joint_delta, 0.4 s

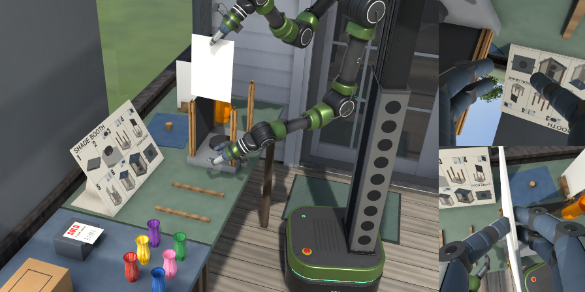R joints -50 56 80 -15 -90 138, 617 237 1387, 55 -30 -78, -35 -93 12, 0, tips 0 -8 145, 12 7 146, -12 7 147. L joints 31 2 86 28 -37 -139, 599 372 969, 66 -51 -56, 48 85 -21, 38, tips 0 28 145, 12 -27 146, -12 -27 147. Torso joints 790. Base. Camera 470 2083 2123, 5 -84 -54, -100 -7 1

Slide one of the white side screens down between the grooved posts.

R510506489523495507501t500523487i500480489m500478489 L500500500500500500501t500499500i500500500m500499500 B500500500
